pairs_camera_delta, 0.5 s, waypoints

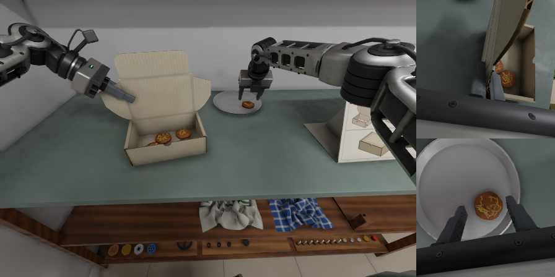R 172 -176 668, 2 41 91, 100 2 -3, 64. L -224 -119 460, 72 38 58, 24 65 -72, 3. Base. Camera 366, 0 -74 -67

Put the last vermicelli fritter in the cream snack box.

R: position x=+0 y=+20 z=+26 rotation rx=+0.1 ry=-0.1 rz=+0.0 | L: position x=+0 y=+0 z=+0 rotation rx=-0.1 ry=+0.1 rz=+0.0 grip=-3 | base forward=+0 left=+0 turn_left=+0.0
